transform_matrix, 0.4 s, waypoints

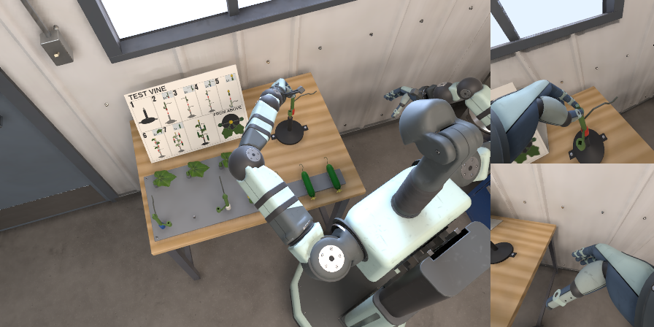R 392 -388 905, 20 62 -76, 82 -53 -22, 81, tips 13 -10 103, 18 89 104, 3 90 105, -11 90 102. L 600 -103 983, -17 -54 -82, -96 29 1, 0, tips 13 -33 104, 13 -49 104, 6 -37 56, -8 -32 52. Base. Camera -42 439 2091, 41 -21 -89, -56 -82 -7
right matrix: 0.538 0.818 0.203 0.392 0.575 -0.532 0.622 -0.388 0.617 -0.218 -0.756 0.905; gripper: 0.081; thumb: 0.013 -0.010 0.103; index: 0.018 0.089 0.104; middle: 0.003 0.090 0.105; ring: -0.011 0.090 0.102
left matrix: -0.233 -0.958 -0.169 0.600 -0.788 0.288 -0.545 -0.103 0.570 0.006 -0.821 0.983; gripper: 0.000; thumb: 0.013 -0.033 0.104; index: 0.013 -0.049 0.104; middle: 0.006 -0.037 0.056; ring: -0.008 -0.032 0.052
base: 0.000 0.000 0.000

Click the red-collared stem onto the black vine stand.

right matrix: 0.538 0.818 0.203 0.392 0.576 -0.532 0.621 -0.387 0.616 -0.217 -0.757 0.905
left matrix: -0.233 -0.958 -0.169 0.602 -0.788 0.287 -0.545 -0.102 0.570 0.006 -0.821 0.982; thumb: 0.013 -0.041 0.101; index: 0.014 -0.041 0.102; middle: 0.005 -0.037 0.056
